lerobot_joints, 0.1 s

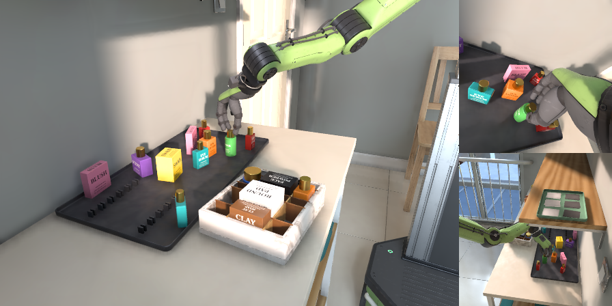R joints 25 43 50 -85 92, 412 -647 866, -2 -2 -100, -42 -91 2, 28, tips 15 25 124, 24 69 125, 6 68 126, -10 40 66. Torso joints 776. Base. Camera 1181 -213 1189, -79 -45 -41, -49 87 -1
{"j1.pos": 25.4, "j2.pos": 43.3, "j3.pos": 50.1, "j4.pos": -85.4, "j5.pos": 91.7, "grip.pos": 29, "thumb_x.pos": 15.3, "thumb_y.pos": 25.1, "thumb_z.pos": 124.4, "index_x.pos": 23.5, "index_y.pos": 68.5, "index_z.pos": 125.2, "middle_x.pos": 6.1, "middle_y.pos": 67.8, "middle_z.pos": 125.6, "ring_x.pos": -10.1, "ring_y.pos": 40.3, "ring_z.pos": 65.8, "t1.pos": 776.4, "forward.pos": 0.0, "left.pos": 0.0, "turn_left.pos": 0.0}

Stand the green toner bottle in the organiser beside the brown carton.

{"j1.pos": 25.2, "j2.pos": 42.9, "j3.pos": 49.3, "j4.pos": -84.1, "j5.pos": 92.2, "grip.pos": 19, "thumb_x.pos": 15.2, "thumb_y.pos": 30.2, "thumb_z.pos": 124.4, "index_x.pos": 23.5, "index_y.pos": 65.1, "index_z.pos": 125.2, "middle_x.pos": 6.1, "middle_y.pos": 61.7, "middle_z.pos": 125.6, "ring_x.pos": -10.3, "ring_y.pos": 40.4, "ring_z.pos": 66.6, "t1.pos": 776.4, "forward.pos": 0.0, "left.pos": 0.0, "turn_left.pos": 0.0}
